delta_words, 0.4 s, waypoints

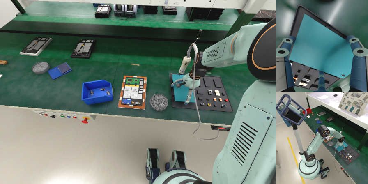R 291 599 381, 0 100 1, 8 -1 100, 142, tips 0 -82 145, 70 38 147, -70 38 147. Base. Head 5 58. Camera 636, 0 85 53, 100 0 0

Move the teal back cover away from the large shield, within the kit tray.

R up 7 tipaway 0 close 12t500500501i492499503m508498503 B500500500
